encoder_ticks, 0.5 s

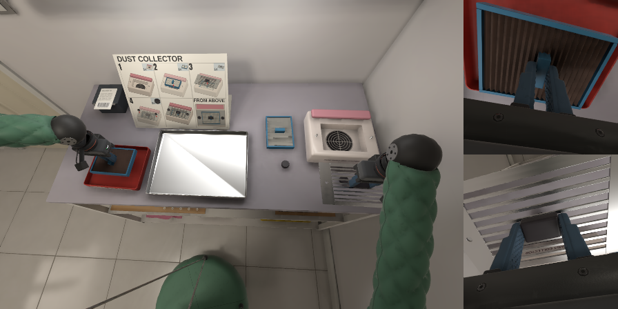R joints 17 23 -14 101 27 -111 -6, 716 -301 149, 0 0 -100, -42 91 0, 43. L joints -16 79 -28 120 54 -60 64, 414 516 77, 0 0 -100, -39 92 0, 13. Torso joints 930. Base. Camera 383 -77 775, 34 25 -91, 49 -87 -6
2243,2306,1883,3201,2360,787,1983,43,1868,2945,1732,3416,2667,1365,2779,13,930,0,0,2048

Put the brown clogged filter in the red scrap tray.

2243,2305,1883,3201,2360,786,1983,33,1870,2902,1716,3388,2634,1364,2773,0,931,0,0,2048
